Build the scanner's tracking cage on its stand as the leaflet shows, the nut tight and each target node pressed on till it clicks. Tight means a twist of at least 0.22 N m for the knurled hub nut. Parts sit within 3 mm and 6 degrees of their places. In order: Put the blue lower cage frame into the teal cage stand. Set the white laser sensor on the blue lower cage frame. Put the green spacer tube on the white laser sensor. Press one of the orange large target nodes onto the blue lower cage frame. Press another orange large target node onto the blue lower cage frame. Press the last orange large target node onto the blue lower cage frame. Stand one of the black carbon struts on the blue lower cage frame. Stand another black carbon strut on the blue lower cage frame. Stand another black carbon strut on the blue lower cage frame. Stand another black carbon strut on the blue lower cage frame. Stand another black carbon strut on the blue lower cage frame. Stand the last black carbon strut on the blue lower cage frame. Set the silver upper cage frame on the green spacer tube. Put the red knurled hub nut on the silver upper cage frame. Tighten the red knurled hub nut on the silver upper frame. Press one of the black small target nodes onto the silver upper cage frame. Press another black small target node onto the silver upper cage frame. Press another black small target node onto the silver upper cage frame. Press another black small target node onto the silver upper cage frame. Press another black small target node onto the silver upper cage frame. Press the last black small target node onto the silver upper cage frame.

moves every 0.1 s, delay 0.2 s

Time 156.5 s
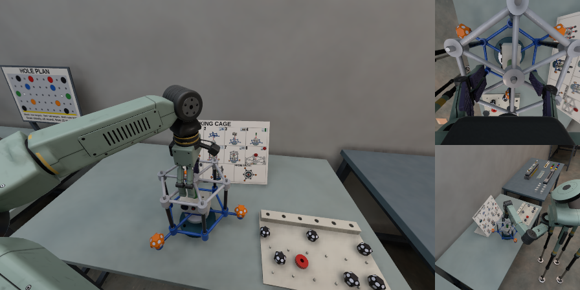C534 R480590339500600501516499599086e419544274

R500492500
R500485500
R500475500
R500472500500500500463
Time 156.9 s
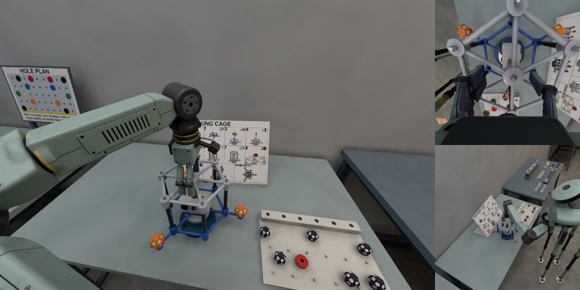C534 R480588339500600501516499599086e419543274

R501477500
R501487500
hold
hold
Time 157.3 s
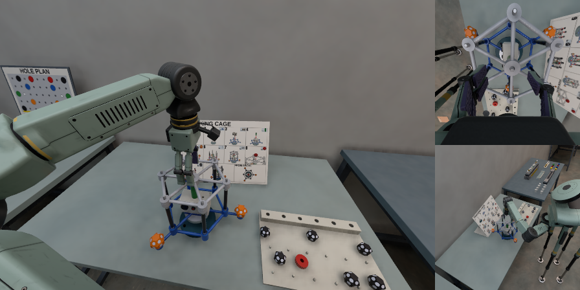C534 R480578339500600501516499599076e421539274

hold
hold
hold
hold
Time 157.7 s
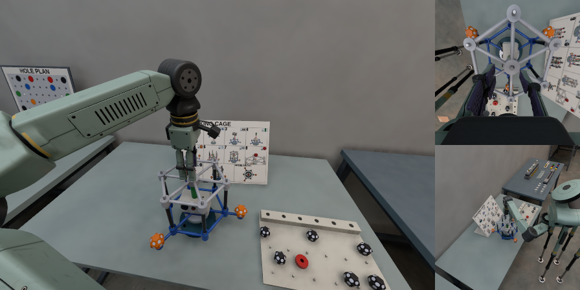C534 R480577339500600501516499599049e421539274

hold
hold
R499500500
R499500501
hold
R500500500
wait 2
B498497498
B493490493
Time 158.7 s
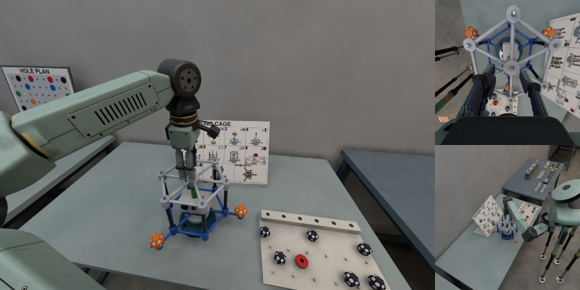C534 R480577339500600501516499599049e421539274

B487482486
B482475481
B477470477
B474466474
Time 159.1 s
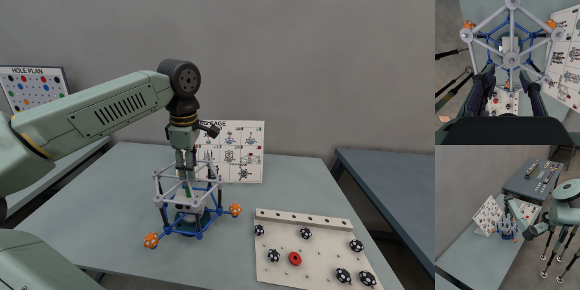C534 R480577339500600501516499599049e422539274

B471463471
B471462470
B472463471
B475466474
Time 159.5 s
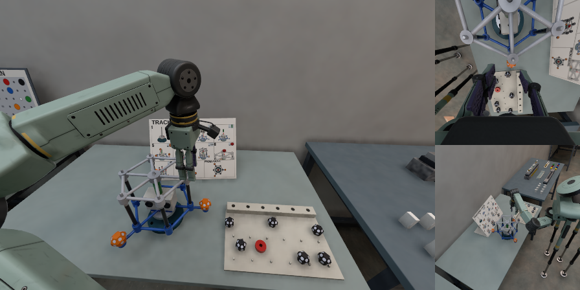C534 R480577339500600501516499599049e421539274

B478470477
B482476482
B487483487
B494491493
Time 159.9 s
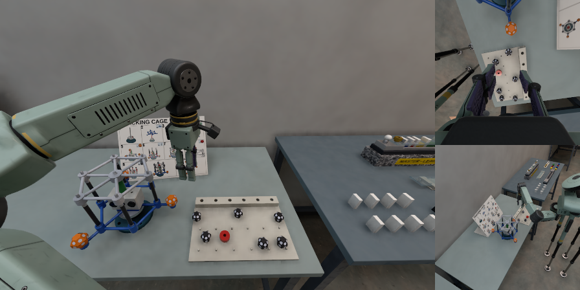C534 R480577339500600501516499599049e421539274

hold
hold
hold
hold
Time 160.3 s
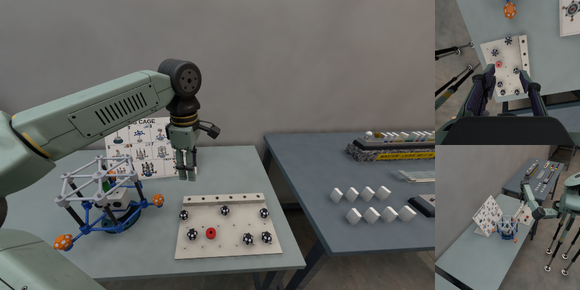C534 R480577339500600501516499599049e421539274

hold
hold
hold
R501503499500498500500
R502507498500494500500
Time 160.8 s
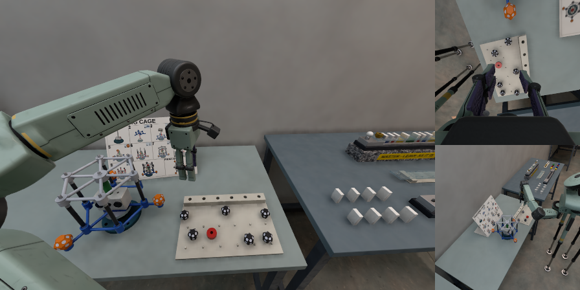C534 R480577339500600501516499599049e421539274

R504514495500489500500e496507501
R507522493500485500500e494514504
R510533491500479500500e494513502
R512540489500473500500e493518504
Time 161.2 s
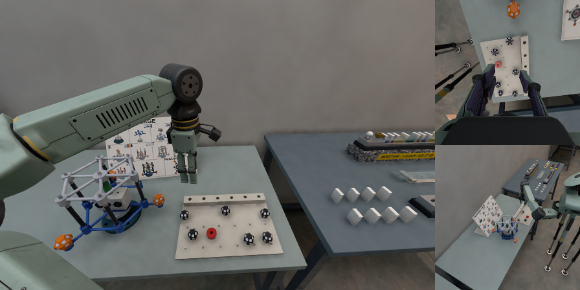C534 R481580338500600501507499600049e421540274

R513544488500470500500e493518505
R514547487500468499500e493522507
R514547487500468499500e495518507
R514545487500469499500e499509505
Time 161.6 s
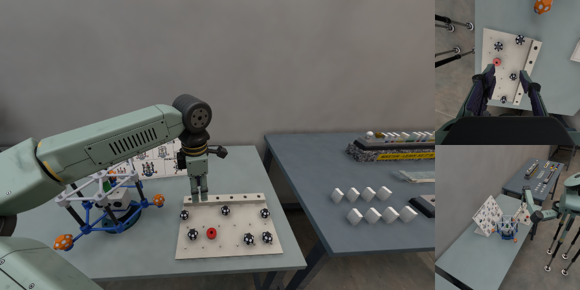C534 R486597334499600501470499596049e418547275

R512539488500472500500
R510532490500477500500
R507527492500481499500
R506520494500486499500
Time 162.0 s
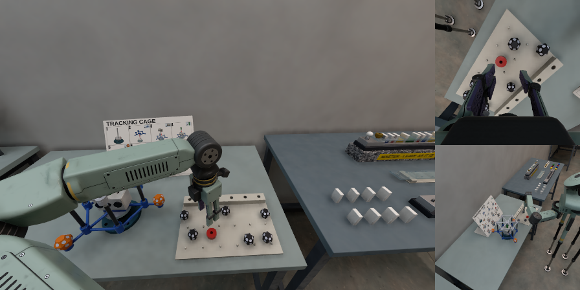C534 R492616328500600500432499573049e417551278

R504513496500491500500
R502508498500495500500
R501504499500497500500
hold
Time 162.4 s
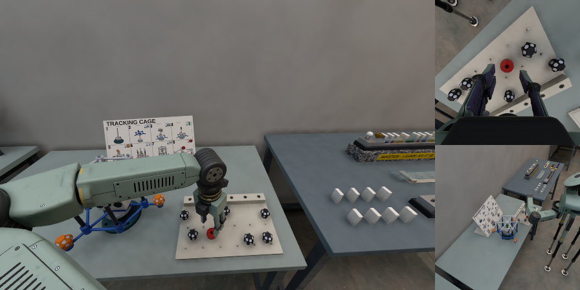C534 R494626326500600500417500556049e418551280

hold
hold
hold
R500506500
R500513500
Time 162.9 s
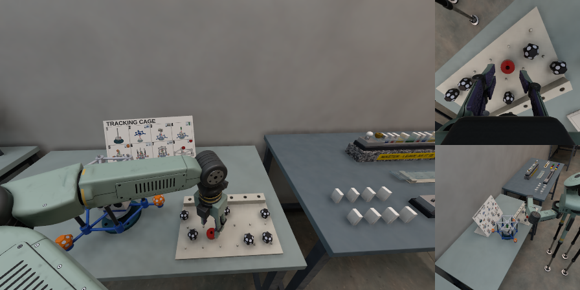C534 R495627325500600500416500554049e418551280

R499520500
R499522500500500499500
R500518499
R500512499
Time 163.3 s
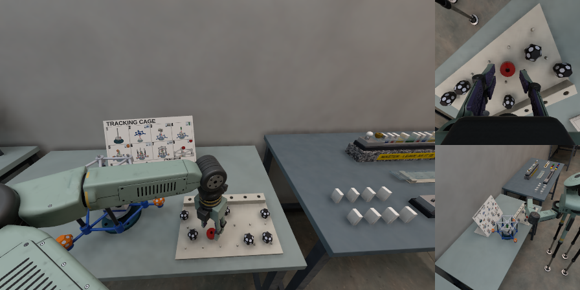C534 R494632325500600500416500554049e418553281

R500506500
hold
hold
R500500500500500500460
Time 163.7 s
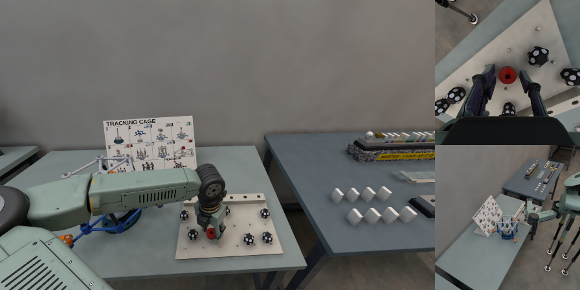C534 R494638325501600500416501554049e417556282

R500500500500500500460
R500500500500500500460
R500500500500500500460
hold
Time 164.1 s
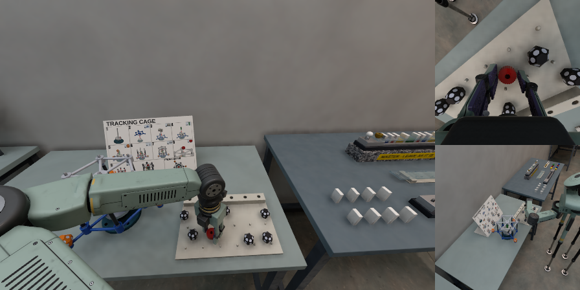C534 R494638325501600500416501554037e417556282

hold
hold
hold
hold
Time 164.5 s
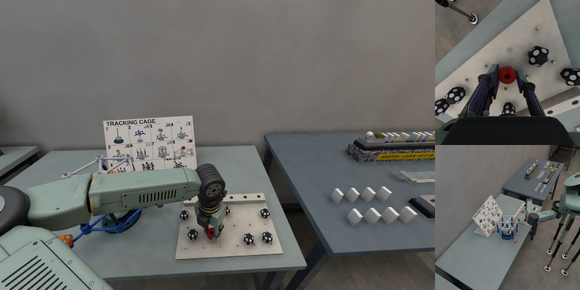C534 R494638325501600500416500554034e417556282

hold
R500493500
R500485500
R499474500500498500500
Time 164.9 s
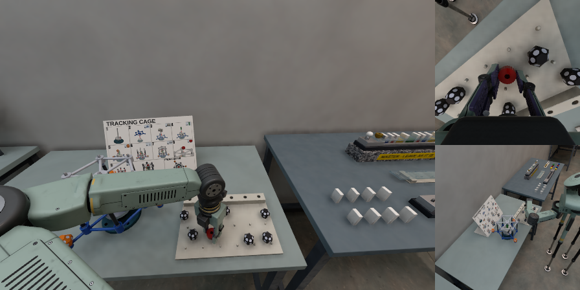C534 R494637325501600500416501554034e417556282

R496464501500494500500e500488489
R490455502500485500500e496497486
R484449504499477500500e495497483
R477449506499470500500e494499482
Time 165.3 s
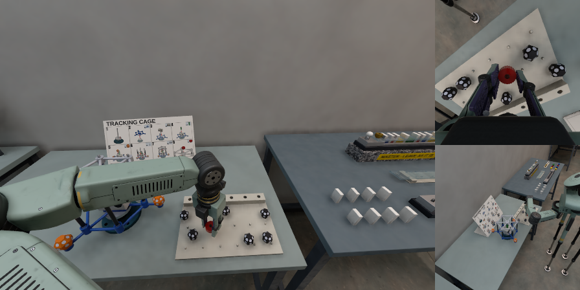C534 R493625326501600501412500548034e417552279

R470451507499466501500e496492478
R464457508499465501500e499483473
R459459509500464500500e501478470
R455463510500463500500e502481471
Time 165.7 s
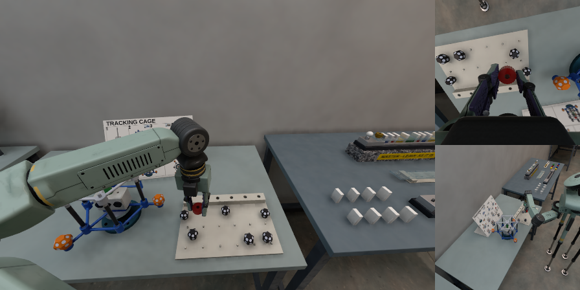C534 R483603328501600500400501505034e414550270

R453468511500464501500e499494481
R450473512500464501500e499498486
R448475512500464501500e502492486
R448478511499465501500
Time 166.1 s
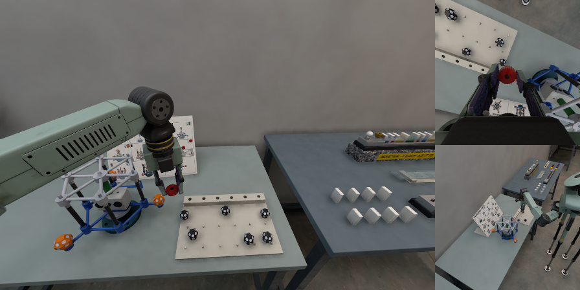C534 R463588332501600501412501453034e414544259

R448480512500465501500e505489492
R446482512500464501500e500500499
R445484512500465501500e500501504
R445487513500465501500
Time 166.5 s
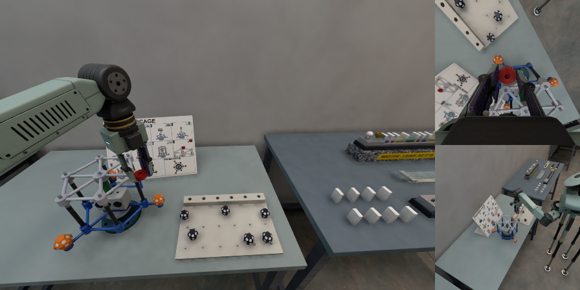C534 R440578337501600500448501414034e416540254

R448490512500467501500
R451494511500469501500
R458501510500473501500
R469509508501478502500
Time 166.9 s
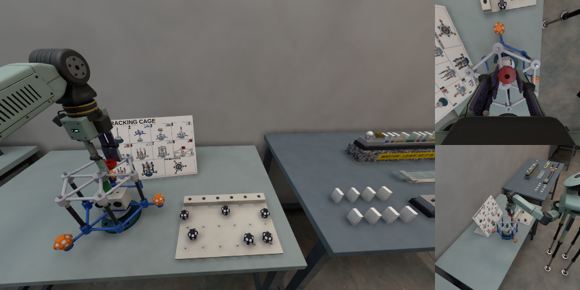C534 R417572342501600500497500400034e416539256

R480514506501484502500
R490513503500490501500
R496510501500494500500
R499505501500497500500
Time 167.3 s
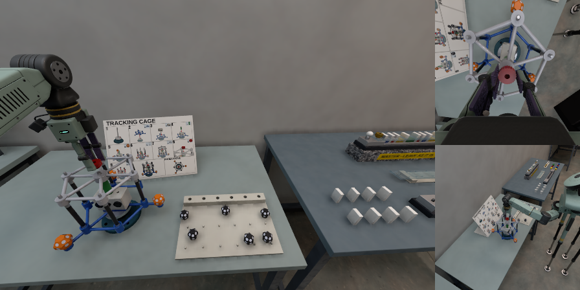C534 R406576345500600500526500403034e417539259

R500502500
hold
hold
hold
hold
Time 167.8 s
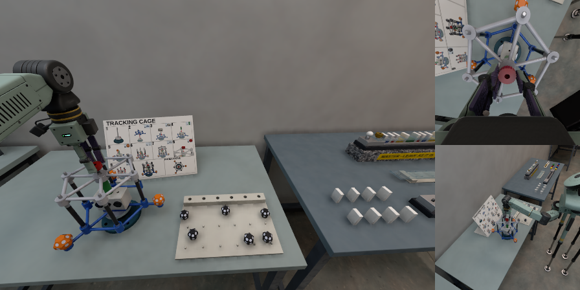C534 R405578345500600500530500405034e416540259

hold
R501502500
R501504500
R501506499
R500506499
R500504500
hold
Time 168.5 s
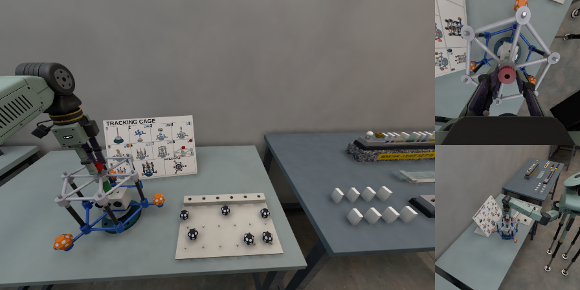C534 R405580345500600500530500405034e416541258

hold
hold
R500500500500510500500
R500501500500529500500
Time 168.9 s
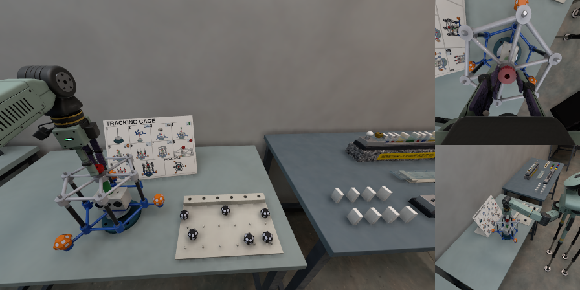C534 R405581345500600500530500405034e416541258

R500501500500542500500
R500501500500547500500
R500501500500548500500
R501501500500547500500
